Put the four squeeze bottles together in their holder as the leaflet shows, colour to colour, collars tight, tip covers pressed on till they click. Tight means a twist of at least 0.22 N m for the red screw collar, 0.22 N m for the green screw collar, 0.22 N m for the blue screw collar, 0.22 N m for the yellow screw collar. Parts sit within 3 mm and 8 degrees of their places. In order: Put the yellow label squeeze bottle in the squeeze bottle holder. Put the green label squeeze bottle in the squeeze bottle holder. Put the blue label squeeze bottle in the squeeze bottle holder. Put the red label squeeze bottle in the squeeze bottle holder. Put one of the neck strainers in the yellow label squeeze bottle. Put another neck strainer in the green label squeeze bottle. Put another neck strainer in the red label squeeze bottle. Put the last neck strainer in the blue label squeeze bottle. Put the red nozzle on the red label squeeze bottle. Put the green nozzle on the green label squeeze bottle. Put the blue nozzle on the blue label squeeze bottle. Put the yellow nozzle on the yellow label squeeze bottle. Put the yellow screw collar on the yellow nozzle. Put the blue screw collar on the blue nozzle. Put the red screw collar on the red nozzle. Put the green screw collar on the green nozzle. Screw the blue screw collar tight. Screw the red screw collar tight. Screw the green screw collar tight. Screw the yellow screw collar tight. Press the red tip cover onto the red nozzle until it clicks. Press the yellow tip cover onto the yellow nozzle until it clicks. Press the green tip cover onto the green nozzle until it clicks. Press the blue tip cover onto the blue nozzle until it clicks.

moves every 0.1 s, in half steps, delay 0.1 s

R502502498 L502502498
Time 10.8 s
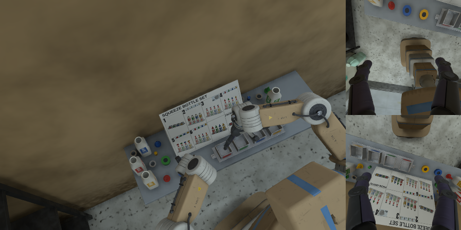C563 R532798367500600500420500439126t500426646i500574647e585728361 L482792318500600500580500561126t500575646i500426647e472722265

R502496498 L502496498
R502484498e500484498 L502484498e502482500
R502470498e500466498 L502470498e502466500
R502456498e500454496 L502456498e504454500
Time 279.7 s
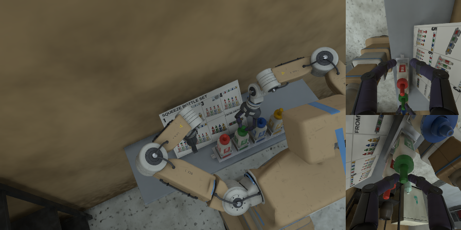C563 R541820388479594472580500440015t500485646i500516646e608739413 L480807364500600500461500592026t500522646i500479646e454721321

hold
hold
hold
hold
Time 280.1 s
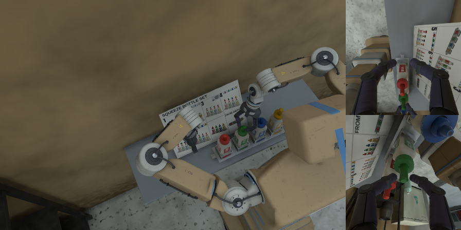C563 R541820388479594472580500440025t500479646i500521646e608739413 L480807364500600500461500592026t500522646i500479646e454721321

R502486498
R502472500
R507470509500504500500
R514480519500510498500
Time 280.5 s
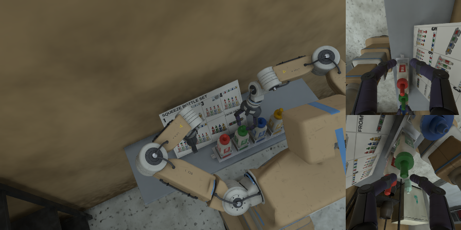C563 R541816389479594472580500440026t500479646i500521646e609737413 L480807364500600500461500592026t500522646i500479646e454721321

R522500542502518498500
R531522561504528498500
R535542577504540500500
R535554585506548501500
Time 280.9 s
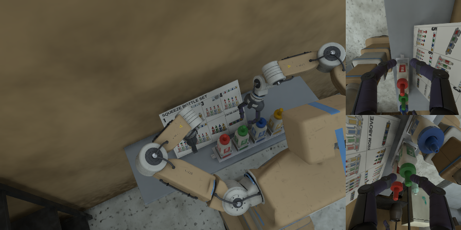C563 R546818399476594477569500427026t500479646i500521646e614737416 L480807364500600500461500592026t500522646i500479646e454721321

R530560587506552503500
R528562589504556504500
R528564591503560506500
R528562589503560508500
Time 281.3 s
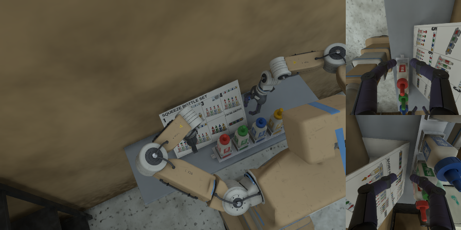C563 R551830418468594490537503407026t500479646i500521646e624745420 L480807364500600500461500592026t500522646i500479646e454721321

R526562587501560512500
R526564587501558514500
R526564587501554516500
R525564585499550516500
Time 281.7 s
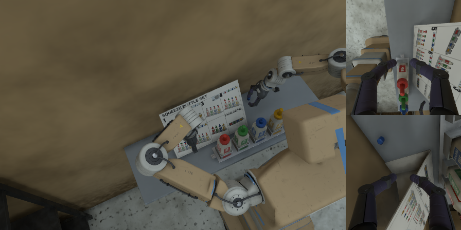C563 R556843437460591506495504400026t500479646i500521646e633757422 L480807365500600500461500592026t500522646i500479646e454721321

R523562578499542514500
R518556566499532512500
R512548545499524510500
R506538525501516508500
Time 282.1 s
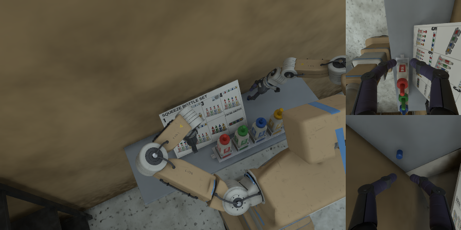C563 R561855453455588516468500405026t500479646i500521646e637767421 L480807365500600500461500592026t500522646i500479646e454721321

R499520506
R500508500
hold
hold
R500512498
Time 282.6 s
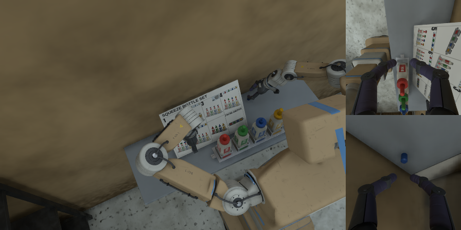C563 R561858455454587519463500407026t500479646i500521646e637771420 L480807365500600500461500592026t500522646i500479646e454721321

R500526498
R500538498
R500544498
R500546498
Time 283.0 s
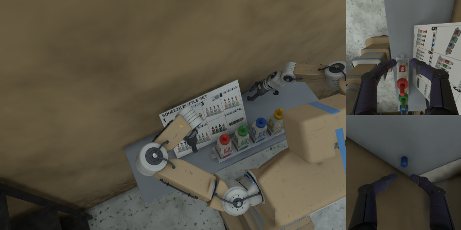C563 R561864455454587518463500407026t500479646i500521646e634776418 L480807365500600500461500592026t500522646i500479646e454721321

R502540498
R502532498
R500520498
hold
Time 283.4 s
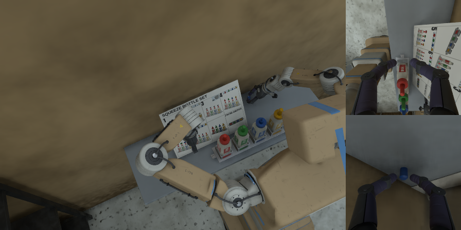C563 R561871455453587518463500407026t500479646i500521646e632779416 L480807365500600500461500592026t500522646i500479646e454721321

hold
hold
Rt500504500i500496500
hold
Rt500504500i500496500
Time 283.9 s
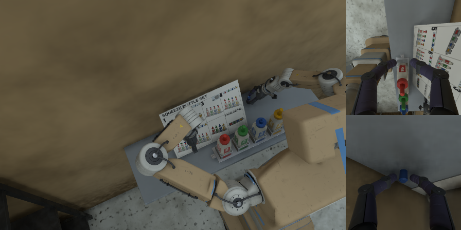C563 R561872455453587519463500407025t500479646i500521646e631780415 L480807365500600500461500592026t500522646i500479646e454721321

Rt500504500i500495500
Rt500504500
Rt500504500i500495500
Rt500503499i500494498
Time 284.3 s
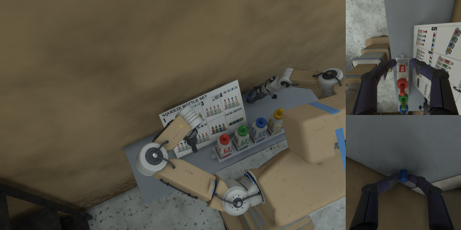C563 R561872455453587519463500407015t500485646i500516647e631780415 L480807365500600500461500592026t500522646i500479646e454721321

Rt500511495i500482492
Rt500519491i500472485
Rt500521489i500469482
Ri500469483
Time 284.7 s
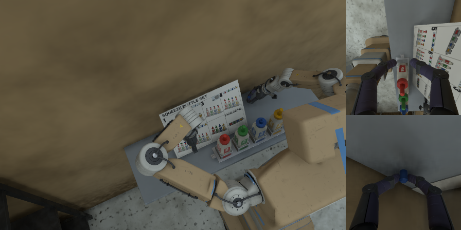C563 R561872455453587519463500407011t500486645i500514646e631780415 L480807365500600500461500592026t500522646i500479646e454721321

hold
Rt500520490
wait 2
R503480494
R503456488500496500500e524464520
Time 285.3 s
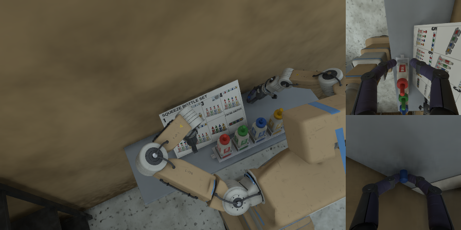C563 R561872455453587519463500407010t500487645i500514646e631780415 L480807365500600500461500592026t500522646i500479646e454721321

R505434470500492500500e540448528
R505422448498486500500
R506416432498482500500
R507412426500478500500
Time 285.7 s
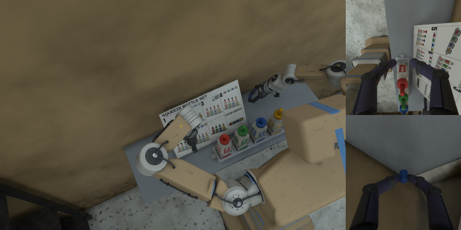C563 R561860449453587516468500405010t500487645i500514646e639771420 L480807365500600500461500592026t500522646i500479646e454721321

R507412424500478500500
R505412424498476500500
R505414424498474500500
R505416424498474500500
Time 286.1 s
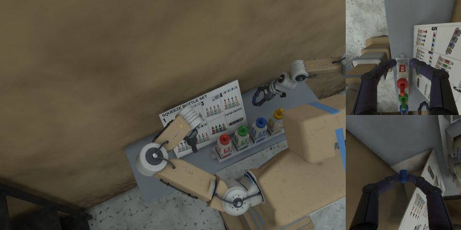C563 R562841433450586510483501402010t500487645i500514646e648761423 L480807365500600500461500592026t500522646i500479646e454721321

R505414424498476500500e508442503
R505416424498476498500
R505416418498476498500
R506430414498480498500
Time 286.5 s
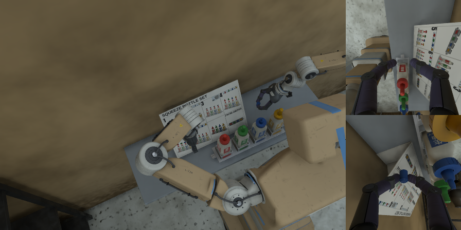C563 R563823418449586501499501400010t500487645i500514646e651749423 L480807365500600500461500592026t500522646i500479646e454720322

R505450418498484500500
R505470426498486500500e488474499
R503496448498490500500e486488499
R503512466
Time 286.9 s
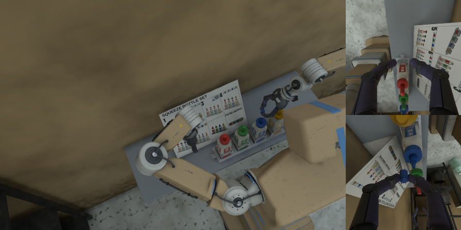C563 R564812402450586495511501401010t500487645i500514646e649742423 L480807365500600500461500592026t500522646i500479646e454721322

R501512484498496500500
hold
hold
hold
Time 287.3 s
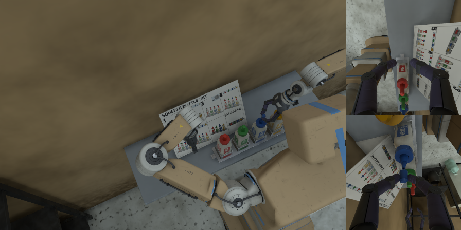C563 R564813397450586492514500401010t500487645i500514646e648742423 L480807365500600500461500592026t500522646i500479646e454721321

hold
hold
R500502498
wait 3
R500510498502500502500
R500518498504500504500
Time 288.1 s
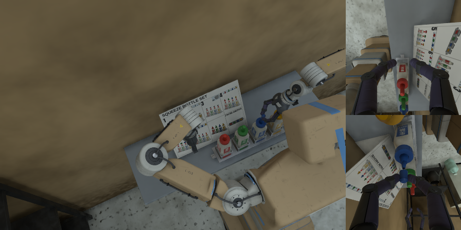C563 R564813397450586492514500401010t500487645i500514646e647742423 L480807365500600500461500592026t500522646i500479646e454721321

R500526498
R502530498
R502528498
R502520498
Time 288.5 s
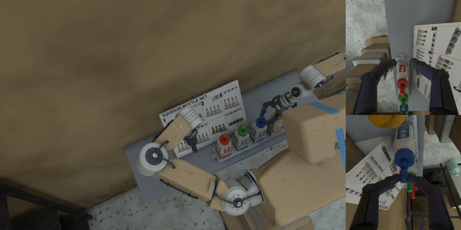C563 R564819397449586493515501401010t500487645i500514646e648747424 L480807365500600500461500592026t500522646i500479646e454721321

R500514498
R500514498
R502512498
hold
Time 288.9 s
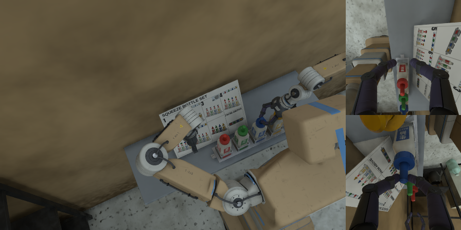C563 R563821397448585494514501401010t500487645i500514646e648749424 L480807364500600500461500592026t500522646i500479646e454721321

hold
R502500498
R502494498
R502494498
hold
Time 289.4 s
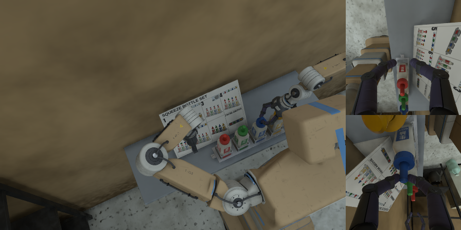C563 R564820397449586493514501401010t500487645i500514646e648749424 L480807365500600500461500592026t500522646i500479646e454721321

hold
hold
R500504498
R500508498t500515493i500476488
Rt500505498i500491497
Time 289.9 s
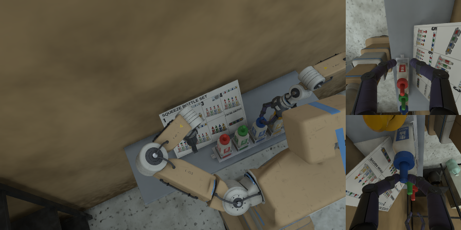C563 R564820397449586493514501401010t500487645i500514646e648748424 L480807365500600500461500592026t500522646i500479646e454721321

Rt500499500i500501500
Rt500497500i500503500
Rt500496500i500505500
hold
hold
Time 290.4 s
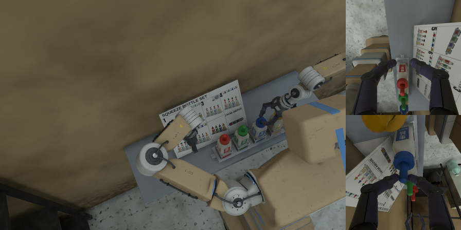C563 R564820397449586494514501401017t500483645i500516646e648749424 L480807365500600500461500592026t500522646i500479646e454721321

Rt500498500i500502500
Rt500498500i500502500
Rt500498501
Rt500498501i500501501
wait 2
R502486498
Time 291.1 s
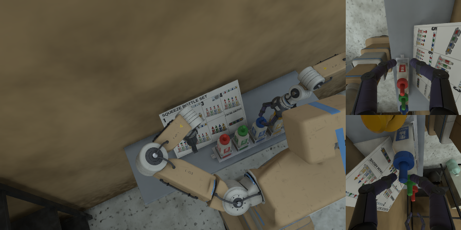C563 R564820397449586494514501401026t500479646i500521647e648749424 L480807365500600500461500592026t500522646i500479646e454721321

R504470498
R512462503502500496500
R523464510501500492500
R546474522501500488500
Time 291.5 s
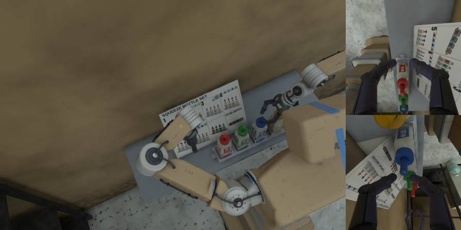C563 R565814398450586494515502401026t500479646i500521647e648745423 L480807365500600500461500592026t500522646i500479646e454721321

R571484532502500482500e543458490
R591488542502500474500
R594488545503500470500
R598490547505500466500
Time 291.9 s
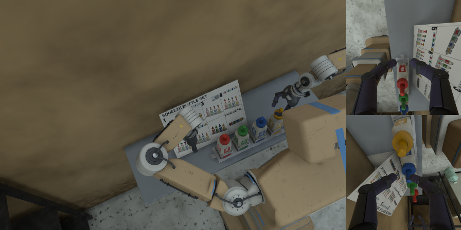C563 R581810406463593496514501401026t500478646i500521647e656737422 L480807365500600500461500592026t500522646i500479646e454721321

R598492547505500466500e524458484
R598492547503500466500e522452482
R600492547503500466500e518444478
R591494542502500472500e514444475
